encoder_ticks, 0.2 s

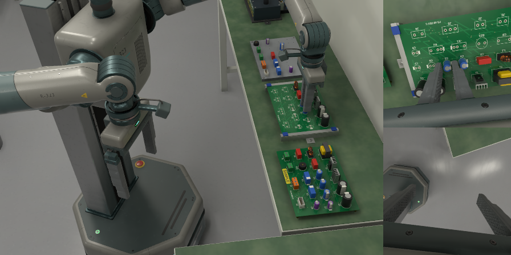R joints 7 123 10 117 128 -90 27, 386 -463 266, 0 0 -100, 0 -100 0, 128. L joints 106 24 -108 86 -75 79 85, 666 113 54, 0 0 -100, -45 89 0, 21. Torso joints 599. Base. Camera 805 -1031 1039, -32 65 -69, 93 37 -7
2130,3451,2166,3374,3499,1024,2360,128,3256,2317,814,3030,1200,2951,3021,21,599,0,0,2048

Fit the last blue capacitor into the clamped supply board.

2130,3451,2167,3374,3500,1024,2361,128,3275,2336,821,3045,1211,2968,3016,21,599,0,0,2048
